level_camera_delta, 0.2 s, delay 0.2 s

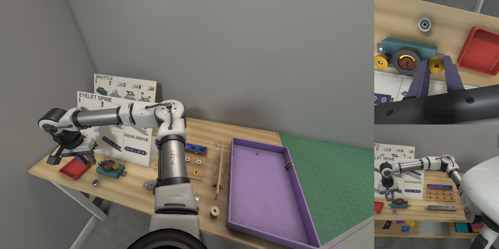R -411 503 342, 0 100 1, -99 0 -15, 23. Base. Camera 592, 0 65 76, 100 0 0

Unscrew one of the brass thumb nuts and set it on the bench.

R474527469499609501477 B500500500
